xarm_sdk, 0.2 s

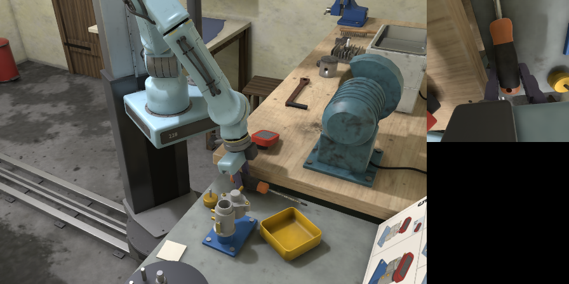R 542 -11 30, 22 12 -97, 48 -88 -1, 33. Base. Camera 1163 -471 652, -72 42 -56, 52 85 -2
arm.set_servo_cartesian([542.0, -11.2, 29.6, -179.7, -14.5, 28.5])
arm.set_gripper_position(384)
base.move(0.0, 0.0, 0.0)

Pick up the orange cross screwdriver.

arm.set_servo_cartesian([546.2, -10.6, 70.0, -174.9, -12.1, 24.2])
arm.set_gripper_position(3)
